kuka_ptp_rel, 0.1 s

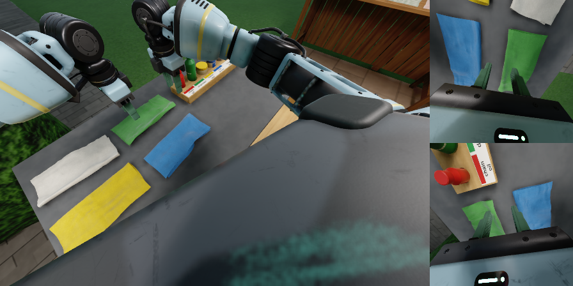R joints 107 17 -69 63 -107 102 116, 626 -135 928, -2 0 -100, -95 -30 2, 43. L joints 115 11 -85 70 87 -94 -13, 579 35 935, 0 -1 -100, 95 30 0, 42. Torso joints 400. Base. Head -31 61. Camera 173 -34 1286, 42 -25 -87, -52 -85 0

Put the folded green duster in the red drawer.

R: PTP_REL {A1 -0.03, A2 0.14, A3 0.03, A4 0.17, A5 0.03, A6 0.00, A7 0.02}
L: PTP_REL {A1 0.03, A2 -0.10, A3 -0.01, A4 -0.02, A5 -0.01, A6 -0.03, A7 0.07}
SET_base({forward 1.6, left -0.6, turn_left 1.38})
